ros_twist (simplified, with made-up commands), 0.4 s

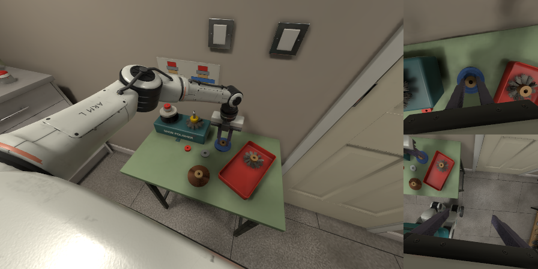R 320 -312 373, 0 0 -100, 0 -100 0, 128. L 577 91 24, 0 0 -100, 6 -100 0, 32. Base. Head 22 48. Camera 143 30 546, 62 25 -74, 38 -93 0

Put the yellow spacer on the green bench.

right_twist: {linear: {x: 0.000, y: 0.000, z: 0.000}, angular: {x: 0.00, y: 0.00, z: 0.00}}
right_gripper: {position: 0.128}
left_twist: {linear: {x: 0.000, y: 0.000, z: 0.000}, angular: {x: 0.00, y: 0.00, z: 0.00}}
left_gripper: {position: 0.061}
cmd_vel: {linear: {x: 0.000, y: 0.000}, angular: {z: 0.000}}
head: {pan: 0.00, tilt: 0.00}
